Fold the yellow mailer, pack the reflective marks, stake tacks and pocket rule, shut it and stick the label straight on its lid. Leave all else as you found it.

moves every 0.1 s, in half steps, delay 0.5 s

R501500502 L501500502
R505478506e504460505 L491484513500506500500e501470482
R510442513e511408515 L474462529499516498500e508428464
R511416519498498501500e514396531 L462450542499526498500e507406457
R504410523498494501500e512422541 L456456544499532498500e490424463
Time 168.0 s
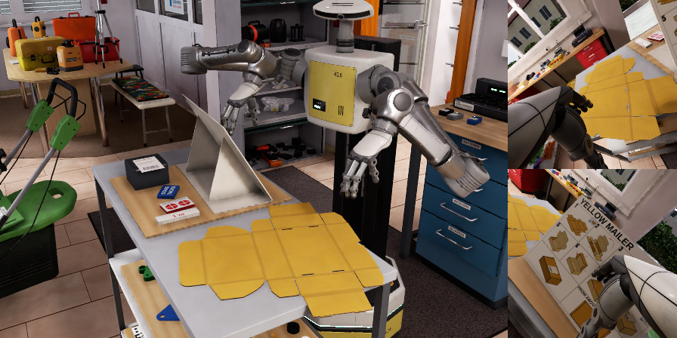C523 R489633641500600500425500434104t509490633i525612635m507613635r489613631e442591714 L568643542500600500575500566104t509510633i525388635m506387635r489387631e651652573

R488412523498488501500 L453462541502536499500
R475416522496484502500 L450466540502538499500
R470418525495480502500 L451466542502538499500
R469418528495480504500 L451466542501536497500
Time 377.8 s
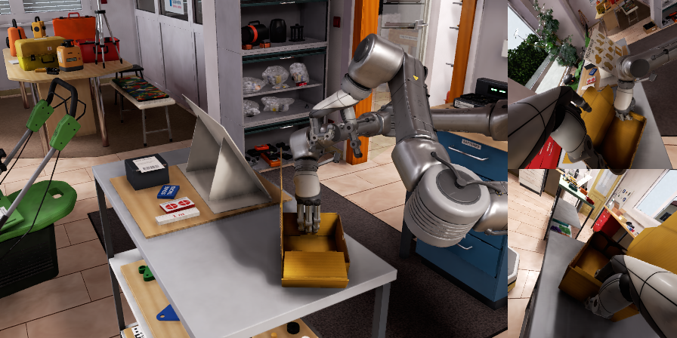C523 R536670535501600495491495401004t517542634i525562635m506563635r488565630e610618607 L545603504507600495583491444071t509510633i517393636m507453580r489456571e573592415

Rt500517494 L552596522498512495500
Rt500517494 L540600519498510496500
Rt500517493 L524606513
Rt500517493 L510602508499502498500
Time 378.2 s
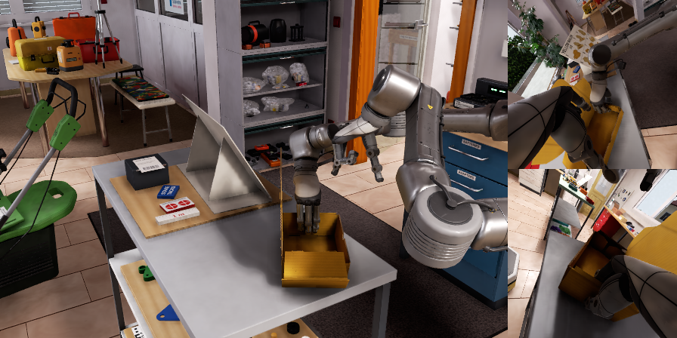C523 R536670535501600495491495401004t517542634i525562635m506563635r488565630e610618607 L559622509511599491576486437072t509510633i516391635m507453580r489456571e573603416

Rt500517493 L503564503
Rt499517494 L502522499
Rt499517494
Rt499517494m500495498
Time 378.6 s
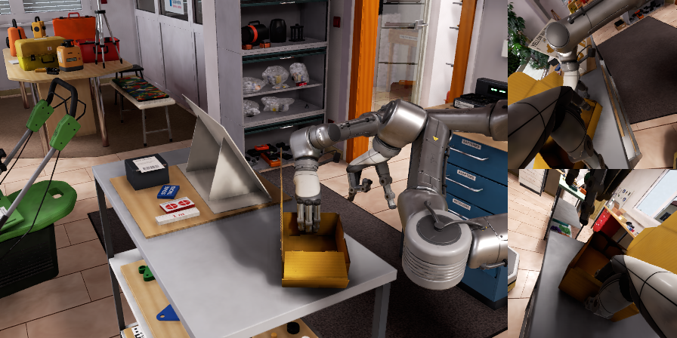C523 R536669535501600495491495401004t517542634i525562635m506563635r488565630e610618607 L569643515513598487570481431072t509510633i516390635m507453580r489456571e573616419

Rt499517494
Rt499517493
Rt499517493
Rt499517493 L499498498
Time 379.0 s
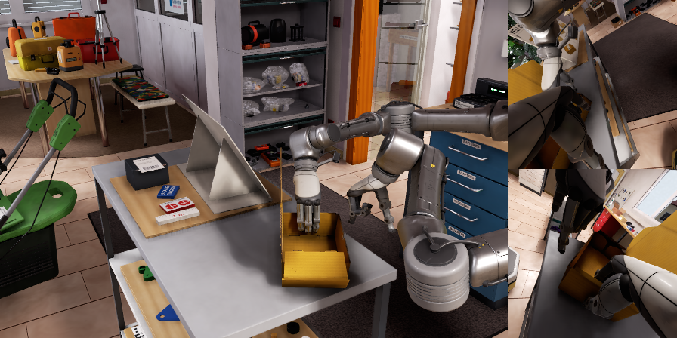C523 R536670535501600495491495401004t517542634i525562635m506563635r488565630e610618607 L570657516514598486569480431072t509510633i516390635m507453580r489456571e575626419

Rt499517494
Rt499517494
Rt499517494
Rt499517493
Rt499517493 L495500502
R504502498t499517493 L478502510
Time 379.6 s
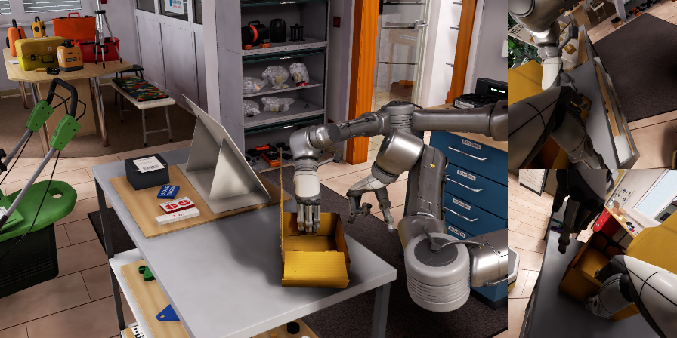C523 R536669535501600495491495401004t517542634i525562635m506563635r488565630e610618607 L570657516514598486569480431072t509510633i516390635m507453580r489456571e575626419

Rt498517494 L473502512
R502502499t498517494 L477502508
Rt498517494 L486500504
Rt498517494 L487498501i500497499
Rt498517493 L489498501i499495498
Rt498517493i499489496 Li498492497
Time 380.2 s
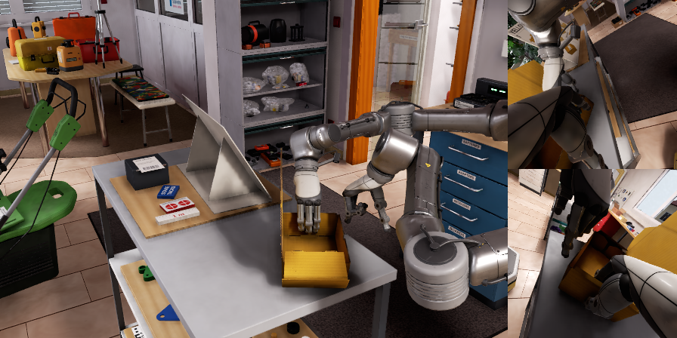C523 R536670535501600495491495401004t517542634i525561635m506563635r488565630e610618607 L567657517514598486569480431072t509510633i516390635m507453580r489456571e575626420

Rt498517493 L504492498i497489496
Rt498517494 L514478498i497487496
Rt498517494 L511462504i497487495
Rt498517494 L492452510
